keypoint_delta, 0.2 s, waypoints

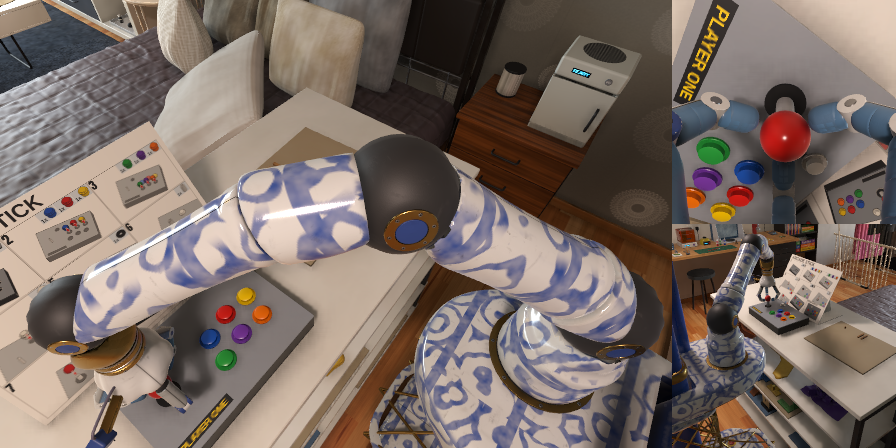R -242 601 159, 0 100 0, -84 0 54, 39, tips 0 -28 133, 23 14 133, -24 13 132. Base. Camera 1505, 2 79 62, 100 -3 0

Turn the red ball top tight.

R500500500505500526496500473t500500500i500500500m500500500 B500500500
